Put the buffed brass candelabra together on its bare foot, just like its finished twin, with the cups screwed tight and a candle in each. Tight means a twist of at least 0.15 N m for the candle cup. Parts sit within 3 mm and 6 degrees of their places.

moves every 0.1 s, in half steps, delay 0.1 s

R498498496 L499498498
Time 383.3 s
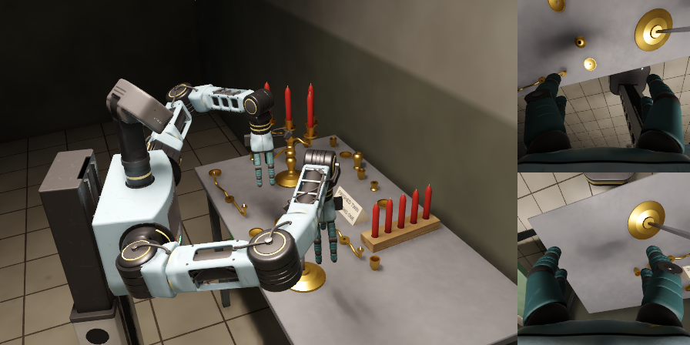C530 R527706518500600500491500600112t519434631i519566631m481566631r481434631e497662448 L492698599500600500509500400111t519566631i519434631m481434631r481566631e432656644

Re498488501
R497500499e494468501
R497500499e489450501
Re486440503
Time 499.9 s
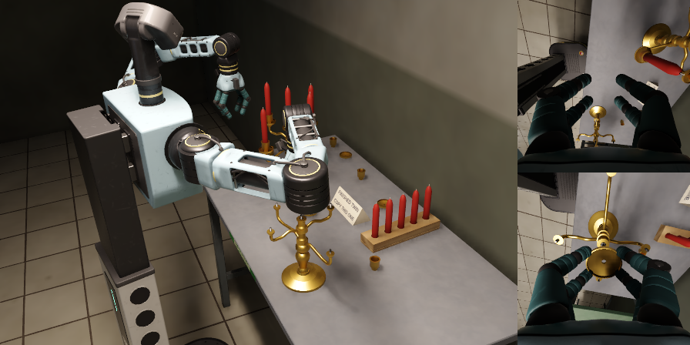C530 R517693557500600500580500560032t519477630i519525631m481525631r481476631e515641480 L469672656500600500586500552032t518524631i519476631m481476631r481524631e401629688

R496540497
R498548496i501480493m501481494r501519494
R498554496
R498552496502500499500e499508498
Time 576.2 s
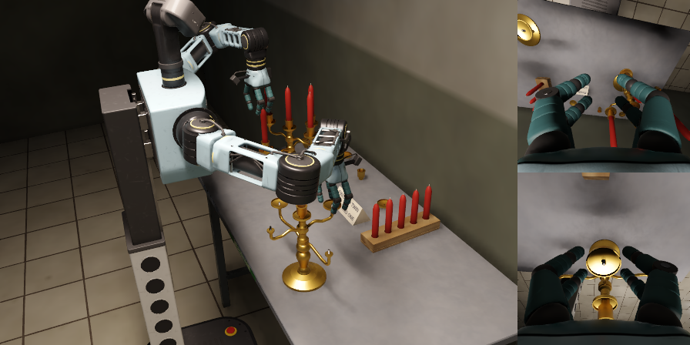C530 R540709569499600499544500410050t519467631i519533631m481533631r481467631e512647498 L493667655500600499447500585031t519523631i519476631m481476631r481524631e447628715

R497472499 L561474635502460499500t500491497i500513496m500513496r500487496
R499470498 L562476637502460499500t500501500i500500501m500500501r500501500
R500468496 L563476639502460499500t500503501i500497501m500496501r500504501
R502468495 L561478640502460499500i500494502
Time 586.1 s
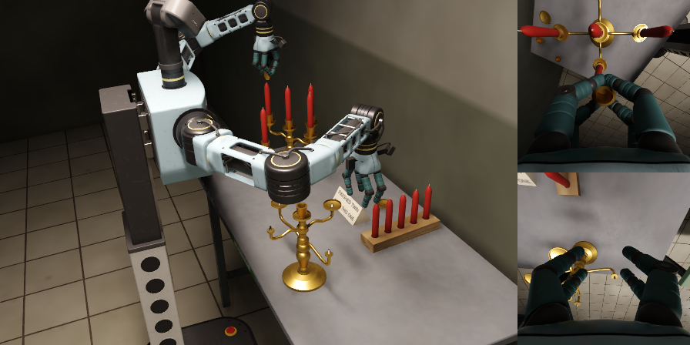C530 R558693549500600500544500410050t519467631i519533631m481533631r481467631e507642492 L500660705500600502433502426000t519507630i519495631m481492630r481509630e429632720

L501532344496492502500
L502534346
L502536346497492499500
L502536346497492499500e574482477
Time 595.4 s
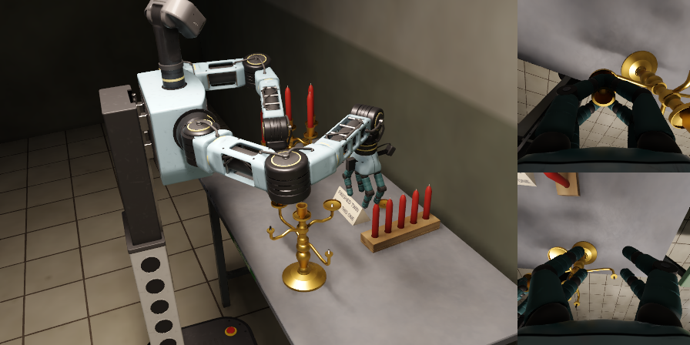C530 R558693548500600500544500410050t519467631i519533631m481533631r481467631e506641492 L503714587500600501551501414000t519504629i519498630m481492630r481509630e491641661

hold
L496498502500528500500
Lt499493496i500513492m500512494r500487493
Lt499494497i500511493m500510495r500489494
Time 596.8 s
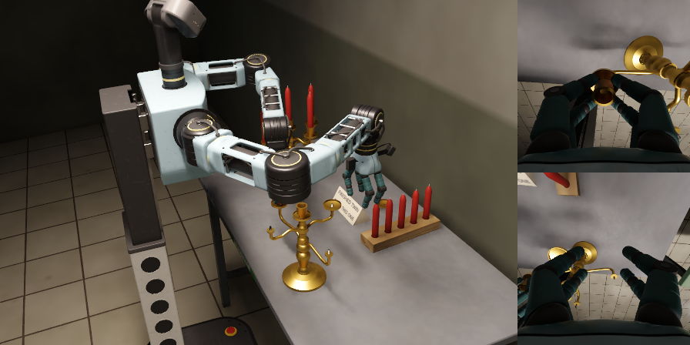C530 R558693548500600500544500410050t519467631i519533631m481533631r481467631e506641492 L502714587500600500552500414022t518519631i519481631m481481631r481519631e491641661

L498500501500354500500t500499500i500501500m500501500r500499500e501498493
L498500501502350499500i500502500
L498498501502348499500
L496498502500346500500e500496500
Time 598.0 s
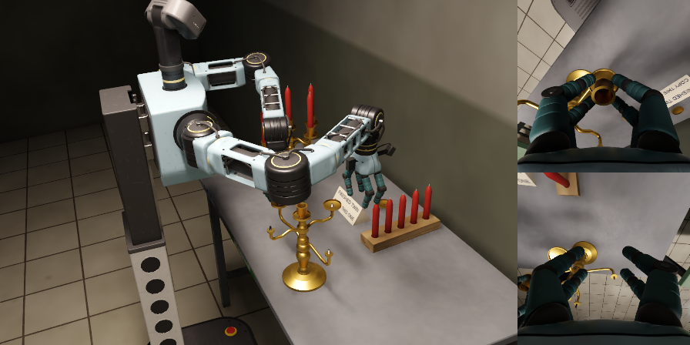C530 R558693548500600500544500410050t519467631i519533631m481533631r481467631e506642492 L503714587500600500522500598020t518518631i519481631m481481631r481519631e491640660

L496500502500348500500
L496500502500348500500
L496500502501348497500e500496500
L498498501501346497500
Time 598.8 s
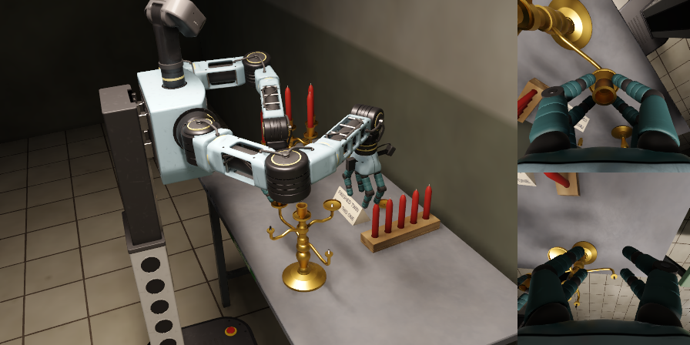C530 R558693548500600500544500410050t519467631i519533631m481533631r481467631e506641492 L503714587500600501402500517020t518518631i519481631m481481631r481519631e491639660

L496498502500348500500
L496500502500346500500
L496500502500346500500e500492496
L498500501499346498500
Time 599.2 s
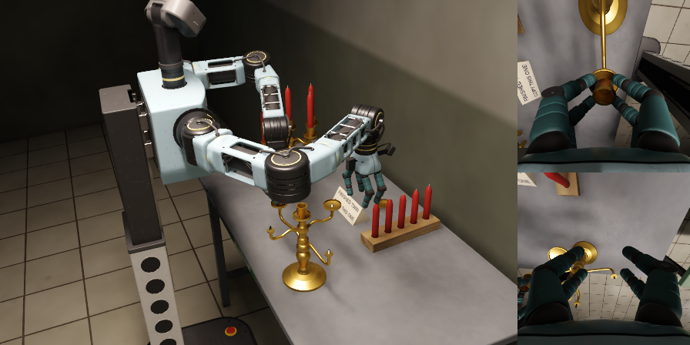C530 R558693548500600500544500410050t519467631i519533631m481533631r481467631e506641492 L503714587500600501419500441020t518518631i519481631m481481631r481519631e491639660

L498498501501354497500
L498498501501392497500
hold
L496500502500472500500
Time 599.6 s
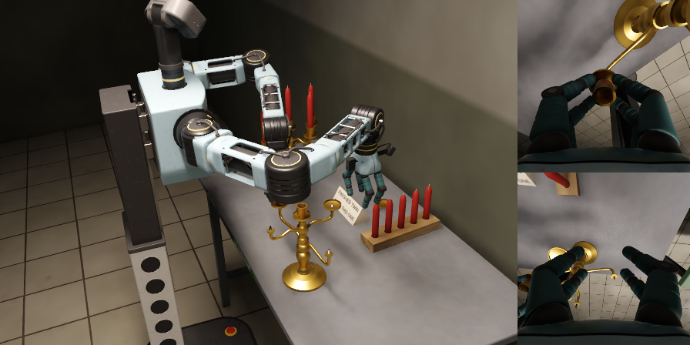C530 R558693548500600500544500410050t519467631i519533631m481533631r481467631e506641492 L503714587500600501477501403020t518518631i519481631m481481631r481519631e491638660

hold
hold
hold
L498498501500502500500t500496500i500504500m500505500r500495500
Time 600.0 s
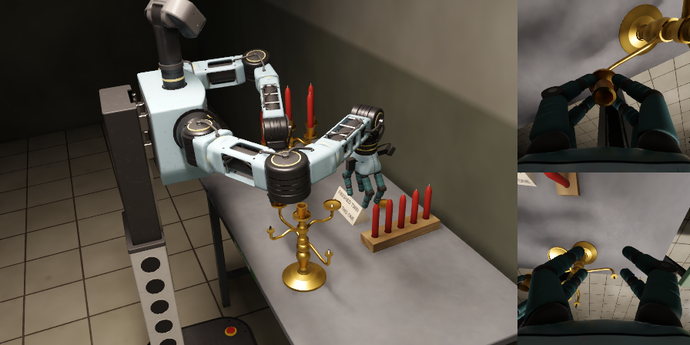C530 R558693548500600500544500410050t519467631i519533631m481533631r481467631e506641492 L503714587500600501485501401020t518518631i519481631m481481631r481519631e491638660

L498498501500506500500
L498498501500508500500t500496500i500504500m500505500r500495500
L496500502500512500500t500496500i500504500m500505500r500495500
L496500502500516500500t500496500i500504500m500505500r500495500
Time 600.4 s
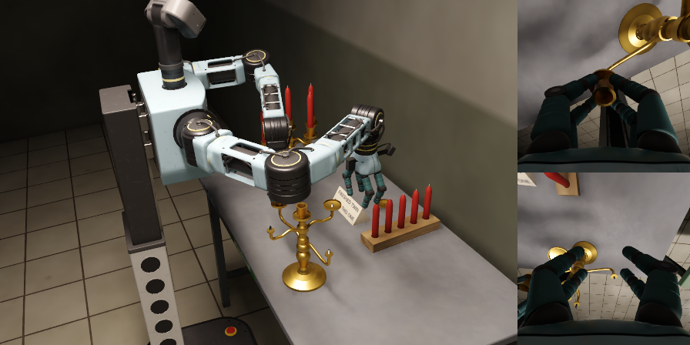C530 R558693548500600500544500410050t519467631i519533631m481533631r481467631e506641492 L503714587500600501481501402011t518513631i519486631m481487631r481513631e491638660

L496500502500526500500t500496500i500504500m500505500r500495500
L498498501500562500500t500496500i500504500m500500499r500501500
L498498501500600500500t500495500i500504500e500500500
L498500501500632500500t500495500i500499500m500499500
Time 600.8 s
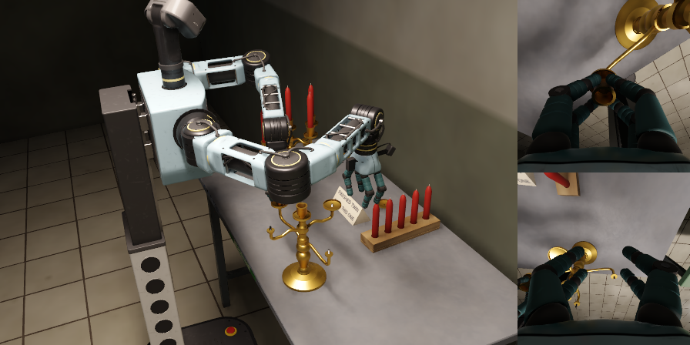C530 R558693548500600500544500410050t519467631i519533631m481533631r481467631e506641492 L503714587500600501457501410003t519509631i519490631m481488631r481513632e491638660

L496500502498646501500t500498500i500501500m500501500r500497499
L496500502498652501500t500497498i500508497m500508497r500489496
L496498502498654501500t500493495i500515493m500515493r500483492e500502500
L496498502500656500500t499490494i500518490m500519491r500480490
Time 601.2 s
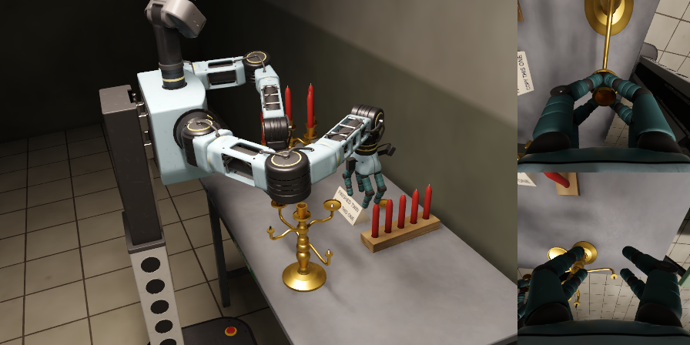C530 R558693548500600500544500410050t519467631i519533631m481533631r481467631e507641492 L503714587500600501406500466000t519506630i519492630m481491630r481510630e491639660

L496498502500656500500i500517491r500482491
L496496502500656500500
L496496502500656500500e500500500
L496496502498656501500
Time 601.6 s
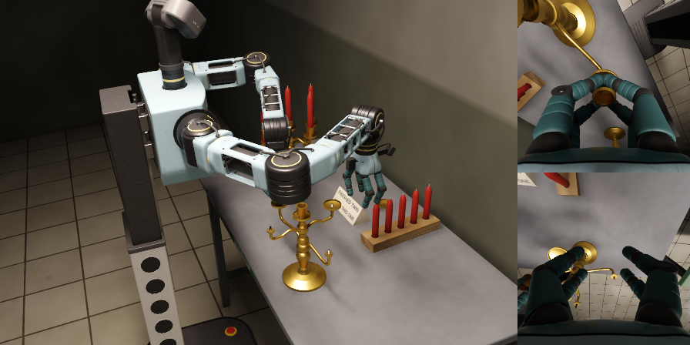C530 R558693548500600500544500410050t519467631i519533631m481533631r481467631e506641492 L502714587500600501411500546000t519505629i519493630m481493629r481509630e491640660

L496496502500656500500
L499496503501656502500
L499496503500656500500e500502500
L499496503501654502500
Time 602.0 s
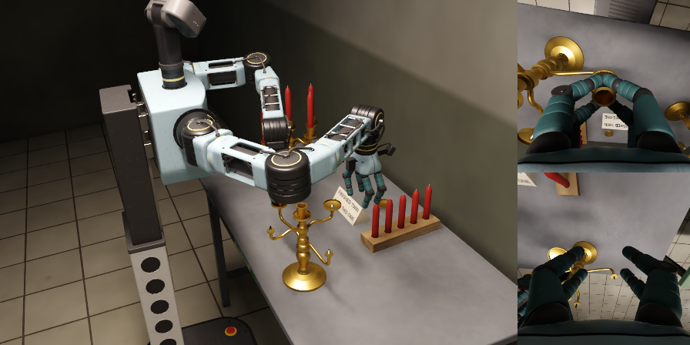C530 R558693548500600500544500410050t519467631i519533631m481533631r481467631e506641492 L502714587500600501473499596000t519505629i519493630m481493629r481508630e491640660

L499496503500654500500
L499496503500654500500
L499496503500656500500e499498503
L498496501500656500500
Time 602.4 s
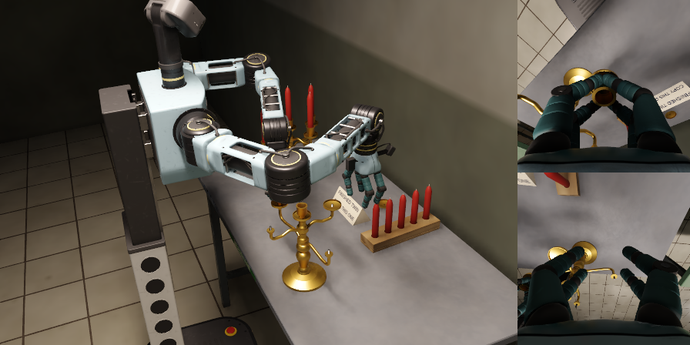C530 R558693548500600500544500410050t519467631i519533631m481533631r481467631e507641492 L502714587500600500552500585000t519505629i519493630m481493629r481508630e491641661

L498496501500656500500
L498496501500656500500e500498500
L498496501500656500500
L498496501500656500500
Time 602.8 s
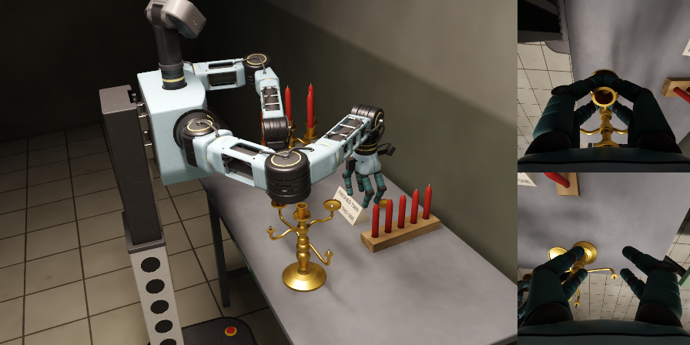C530 R558693549500600500544500410050t519467631i519533631m481533631r481467631e506641492 L502714587500600500598500520000t519505629i519493630m481493629r481508630e491641661

L498496501500656500500
L498496501500656500500e500498500
Re503508501 L498496501500656500500
L498496501500656500500
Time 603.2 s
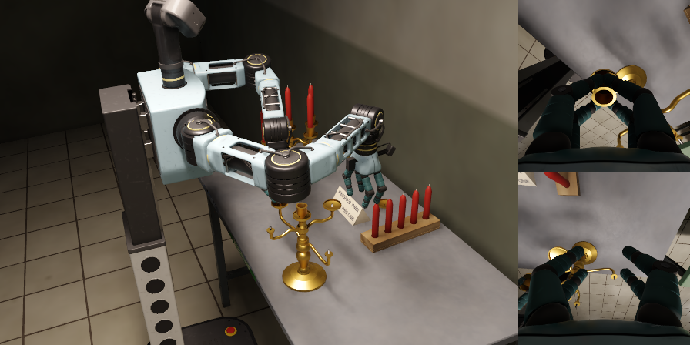C530 R558693548500600500544500410050t519467631i519533631m481533631r481467631e506641492 L503714587500600500581500442000t519505629i519493630m481493629r481508630e491641661

L498496501500648500500
L498496501500610500500
hold
hold
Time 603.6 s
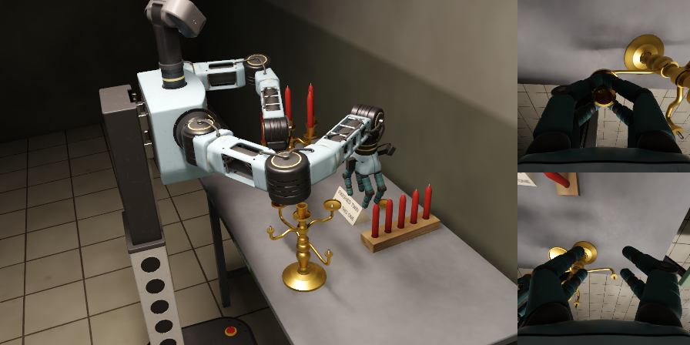C530 R558693548500600500544500410050t519467631i519533631m481533631r481467631e506642492 L503714587500600501530501405000t519505629i519493630m481493629r481508630e491642661

Lt499493496i500514493m500512494r500486493
Lt499495498i500511495m500509496r500489495
hold
Lt499494497m500510495r500488494
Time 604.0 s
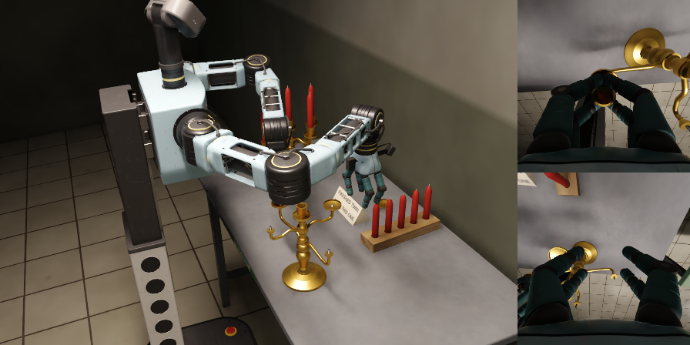C530 R558693548500600500544500410050t519467631i519533631m481533631r481467631e507642492 L503714587500600501526501403000t519506630i519493630m481493630r481509630e491642661

L497496499500498500500t499498499i500507497m500505497r500493497
L497496499500490500500t499507501i500497500m500496500r500502500
L497496499500474500500t499512501i500490501m500490501r500509501e500490496
Re501498502 L496496502500452500500t499512501i500489501m500490501r500510501
L496498502500418500500t500508501i500490501m500491501r500509501
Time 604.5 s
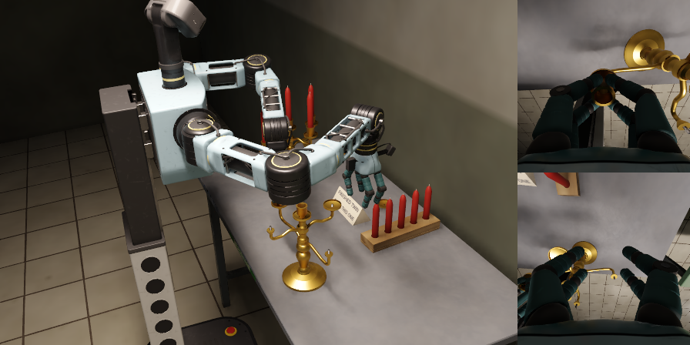C530 R558693548500600500544500410050t519467631i519533631m481533631r481467631e507642492 L503714587500600500533501406011t519514631i519487631m481487630r481513631e491641660

L497498504500388500500t500503500i500495500m500495500r500504500
L496500502501364497500i500499500m500499500r500501500
L496500502501354497500
L498500501502350499500
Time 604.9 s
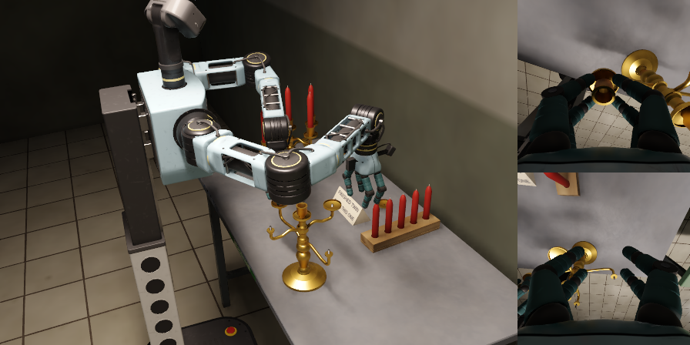C530 R558693548500600500544500410050t519467631i519533631m481533631r481467631e507641492 L503714587500600500579500438022t519519631i519481631m481481631r481519631e491640660

L498498501500348500500
L498498501500348500500e500502500
L496498502499346498500
L496500502500346500500e500494500
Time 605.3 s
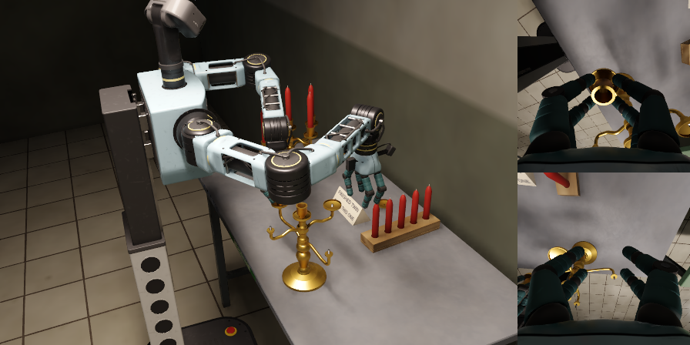C530 R558693548500600500544500410050t519467631i519533631m481533631r481467631e507641492 L503714587500600500599500513021t519519631i519481631m481481631r481519631e491641661

L496500502500346500500
L498500501500348500500
L498500501500348500500e500496496
L498498501500348500500
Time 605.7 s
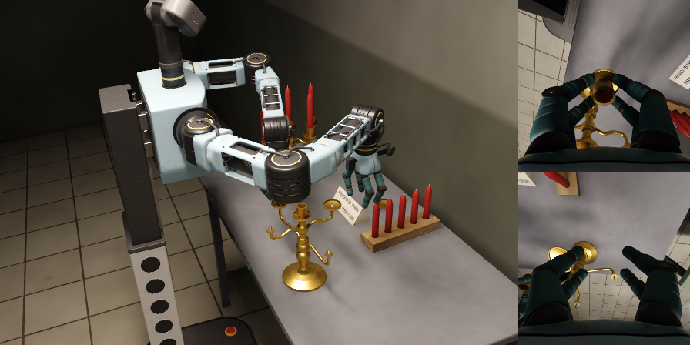C530 R558693548500600500544500410050t519467631i519533631m481533631r481467631e506641492 L503714587500600500559500581021t519519631i519481631m481481631r481519631e491640660

L496498502502346499500
L496498502501346497500
L496498502499346498500
L496500502499348498500e501498497
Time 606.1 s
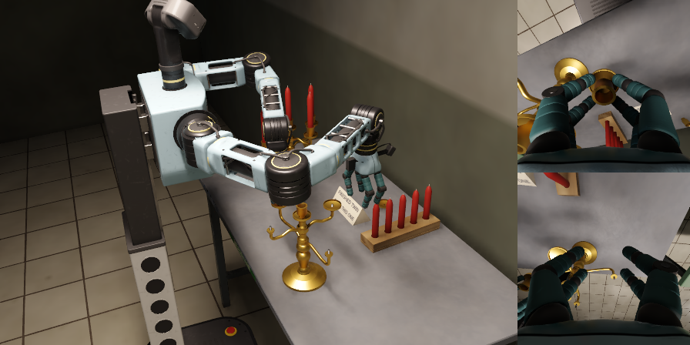C530 R558693548500600500544500410050t519467631i519533631m481533631r481467631e507642492 L503714587500600501482499598021t519519631i519481631m481481631r481519631e491640660

L498498501499348498500
L498500501500348500500
L498500501500346500500e500496500
L496500502499346498500
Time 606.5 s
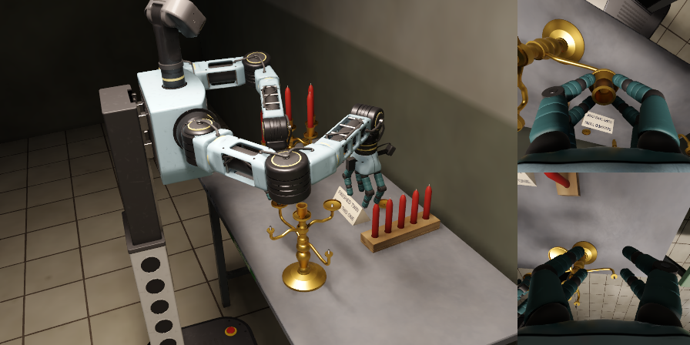C530 R558693548500600500544500410050t519467631i519533631m481533631r481467631e507641492 L503714587500600501417499555021t519519631i519481631m481481631r481519631e491640660

L496498502499346498500
L496498502499348498500e500496496
L496498502500348500500
L498498501500348500500
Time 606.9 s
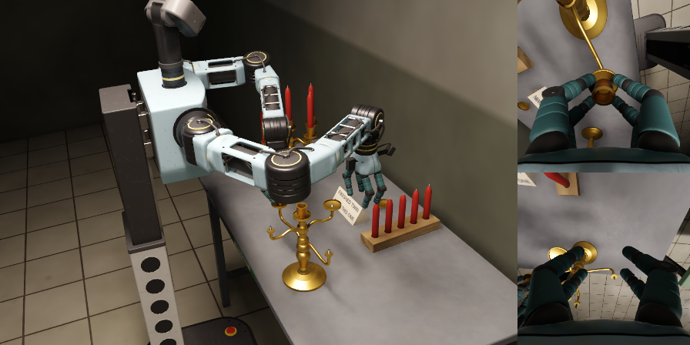C530 R558693548500600500544500410050t519467631i519533631m481533631r481467631e506642492 L503714587500600500403500478021t519519631i519481631m481481631r481519631e491639660

L498498501500346500500
L498498501501346497500e501494493
L496500502501354497500
L496500502502392499500
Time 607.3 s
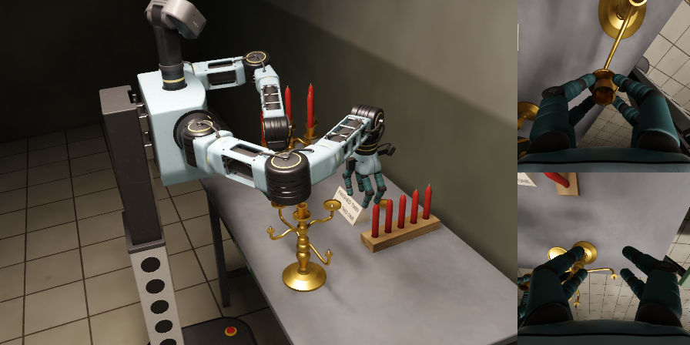C530 R558693548500600500544500410050t519467631i519533631m481533631r481467631e507642492 L503714587500600500449500414021t519519631i519481631m481481631r481519631e491638660

L496500502500436500500
hold
hold
hold
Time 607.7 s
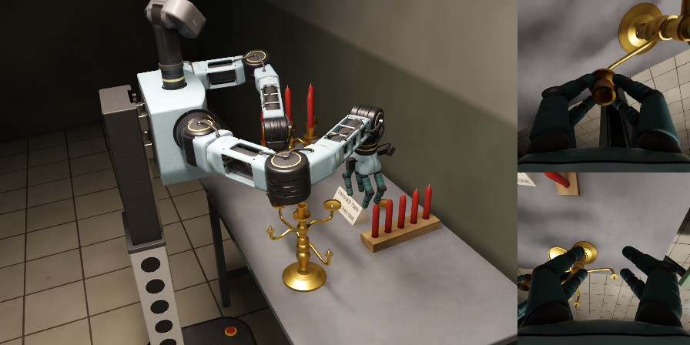C530 R558693548500600500544500410050t519467631i519533631m481533631r481467631e507642492 L503714587500600500484500401021t519519631i519481631m481481631r481519631e491638660

hold
L496498502500502500500t500496500i500506500m500504500r500495500
L498498501500504500500
L498500501500508500500t500496500i500506500m500504500r500495500
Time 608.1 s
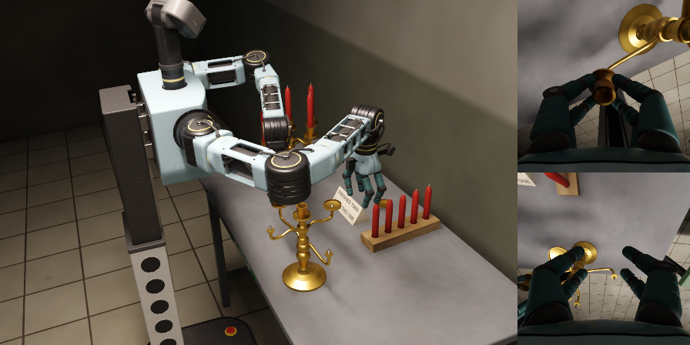C530 R558693548500600500544500410050t519467631i519533631m481533631r481467631e507642492 L502714587500600500484500401015t519516631i519485631m481484631r481516631e491638660

L498500501500510500500t500496500i500506500m500504500r500495500
L496500502500516500500t500496500i500506500m500504500r500495500
L496498502500526500500t500496500i500506500m500504500r500495500
L496498502500562500500t500496500i500501499m500504500r500497500e500498500
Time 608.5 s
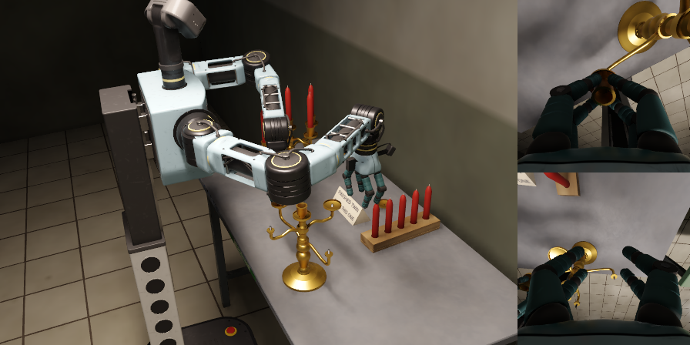C530 R558693548500600500544500410050t519467631i519533631m481533631r481467631e507642492 L503714587499600501476500403005t519512631i519490632m481488631r481511631e491639660

L496498502500600500500t500496500i500500499m500504500r500500499
L498500501500632500500t500495500m500505500r500501499
L496500502500648500500t500495500m500505500e500502500
L498500501498652501500t500495500m500505500
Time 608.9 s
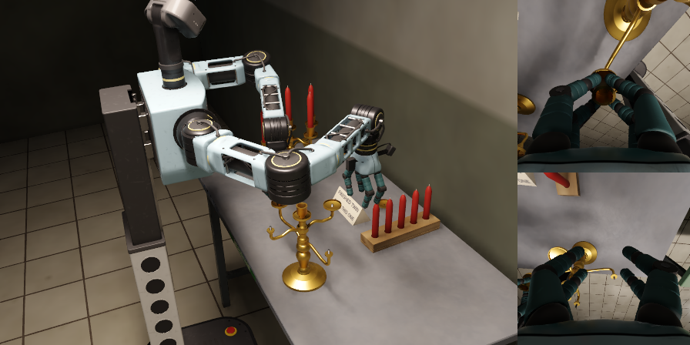C530 R558693548500600500544500410050t519467631i519533631m481533631r481467631e507641492 L503714587500600501427501432003t519508632i519489631m481491631r481512631e491639660

L498500501498654501500t500497498i500506498m500505498r500494498
L498500501498656501500t499493496i500514494m500512494r500487495
L497500499500656500500t499487493i500522490m500519489r500480491e500500500
L496498500500656500500i500520490m500519490r500482491
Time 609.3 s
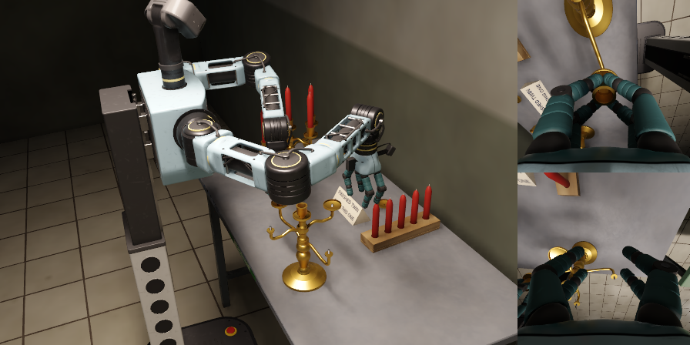C530 R558693548500600500544500410050t519467631i519533631m481533631r481467631e507642492 L503714587500600500400500507000t520504630i519493630m481494630r481507630e491640660

L496498500500656500500r500483492
L496496502501656502500
L496496502499656503500e500502500
L496496502499656503500
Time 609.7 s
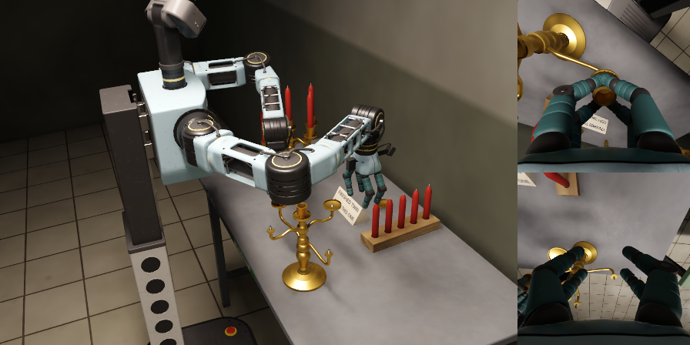C530 R558693548500600500544500410050t519467631i519533631m481533631r481467631e506641492 L503714587500600501437499578000t520501629i519495630m481495630r481507630e491640660

L496496502498656501500
L496498502500656500500
L496496502500656500500e500504500
L497496504500654500500
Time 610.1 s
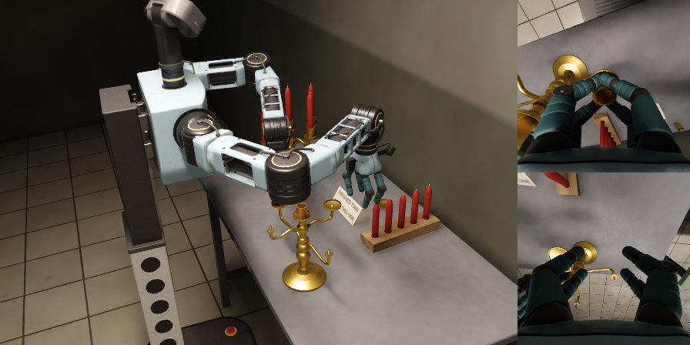C530 R558693548500600500544500410050t519467631i519533631m481533631r481467631e507641492 L503714587500600500514500599000t520501629i519495630m481495630r481507630e491641660

L497496504501654502500e500500500
L497496504501654502500
L499496503501656502500
L499496503500656500500e500498500
